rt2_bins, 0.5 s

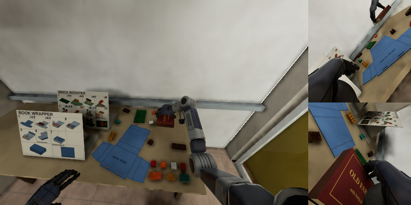R 650 -137 890, 38 -8 -92, 21 98 0, 96, tips 14 -21 119, 21 112 120, 6 111 125, -12 108 120, -28 101 104. L 268 357 870, 48 -4 -88, -78 44 -45, 96, tips 15 12 123, 21 -106 124, 4 -106 125, -13 -107 122, -28 -104 102. Base. Camera 121 -11 1443, 79 -6 -61, -7 -100 0

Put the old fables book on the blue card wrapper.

0 128 129 128 128 128 128 0 130 128 128 128 128 128 127 127 128 128 126 129 128 128 128 128 129 128 128 128 128 0 128 128 128 128 128 128 128 128 128 128 128 128 128 128 128 122 209 98
